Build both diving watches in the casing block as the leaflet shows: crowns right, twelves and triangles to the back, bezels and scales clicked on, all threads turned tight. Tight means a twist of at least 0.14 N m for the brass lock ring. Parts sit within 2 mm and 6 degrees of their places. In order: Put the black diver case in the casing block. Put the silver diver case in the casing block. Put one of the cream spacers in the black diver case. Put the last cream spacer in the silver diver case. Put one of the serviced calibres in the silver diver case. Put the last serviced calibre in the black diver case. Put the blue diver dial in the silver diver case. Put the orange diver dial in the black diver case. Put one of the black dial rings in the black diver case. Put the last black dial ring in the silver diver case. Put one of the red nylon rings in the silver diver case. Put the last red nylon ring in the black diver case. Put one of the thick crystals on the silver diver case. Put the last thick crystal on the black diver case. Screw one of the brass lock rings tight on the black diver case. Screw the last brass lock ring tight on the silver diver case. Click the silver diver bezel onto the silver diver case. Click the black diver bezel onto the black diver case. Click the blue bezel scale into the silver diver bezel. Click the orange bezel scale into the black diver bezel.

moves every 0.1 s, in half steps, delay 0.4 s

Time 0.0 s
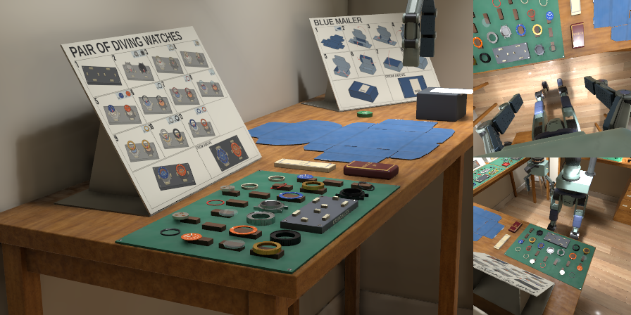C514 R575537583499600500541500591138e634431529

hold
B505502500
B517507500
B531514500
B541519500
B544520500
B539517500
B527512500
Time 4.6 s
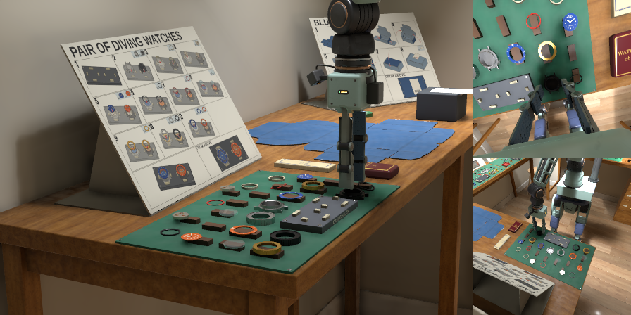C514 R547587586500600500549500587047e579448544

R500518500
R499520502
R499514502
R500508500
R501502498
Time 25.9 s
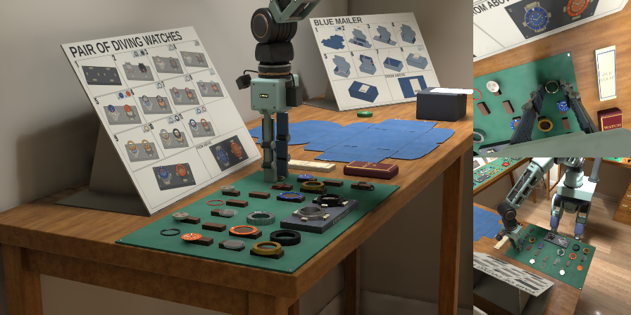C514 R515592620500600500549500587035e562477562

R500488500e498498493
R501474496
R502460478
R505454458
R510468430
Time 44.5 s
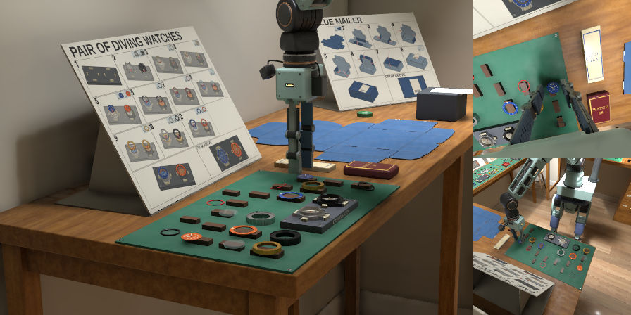C514 R527587618500600500549500587042e567467559

R500516500
R500508500
hold
hold
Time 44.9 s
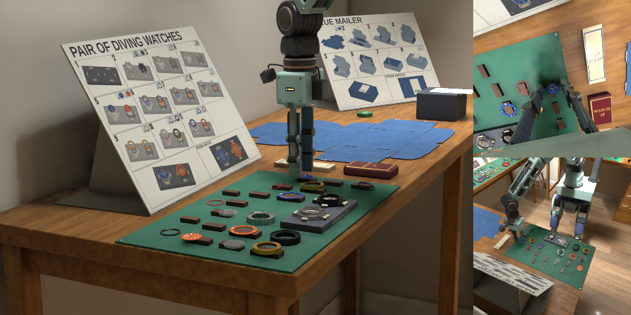C514 R527590618500600500549500587042e567468559

R500500500500500500485
hold
hold
hold
hold
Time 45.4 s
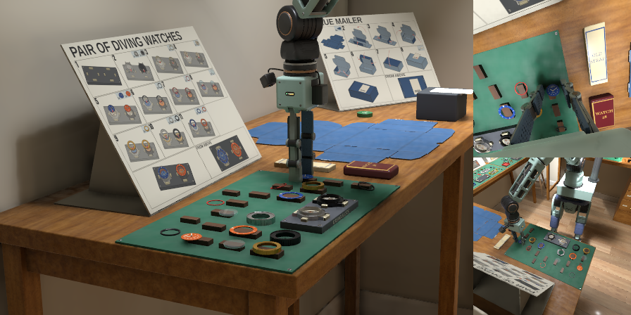C514 R527592618500600500549500587042e566469560

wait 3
R499486498
R498472491
R498462468500498500500
R497462441500496500500
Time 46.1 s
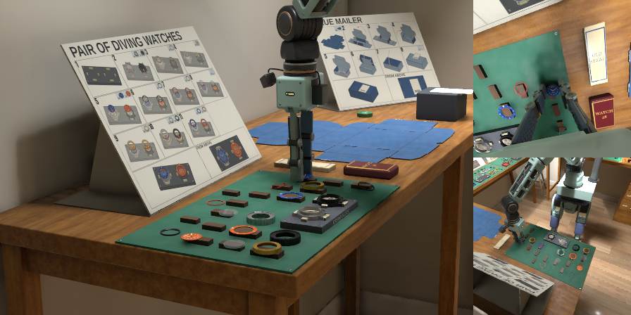C514 R527592618500600500549500587030e566469560

R495474414500496500500
R495492400501496498500
R493500393499496498500
R493500393498496499500
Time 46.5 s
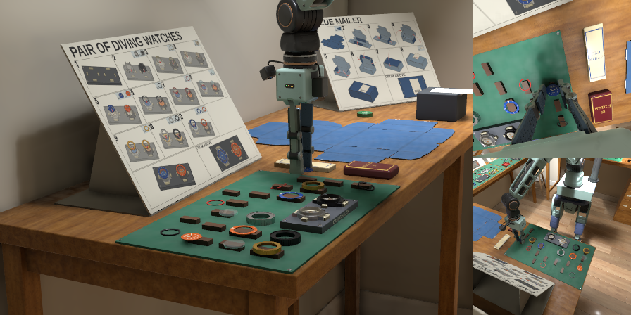C514 R527587615500600500548500588030e567465557

R494500395498496499500
R492500395500496500500
R491500392500496500500e506482437
R494500395499496498500
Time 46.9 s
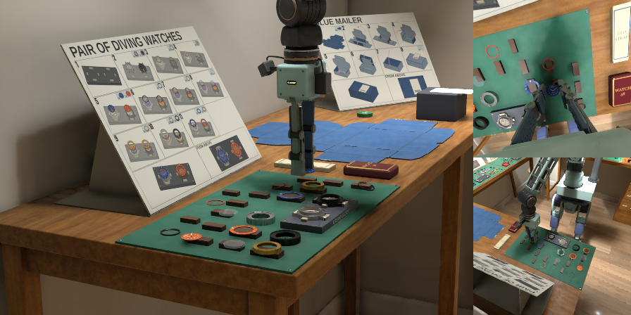C514 R525583594500600501546500589030e569456544

R494500401499496498500
R495502416498496499500
R496506437498496499500
R497510462
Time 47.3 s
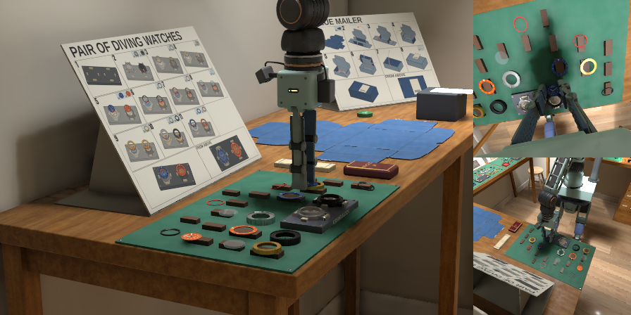C514 R524584570499600501543500590030e571451531

R498514483
R499512496
R499508502
R499504502
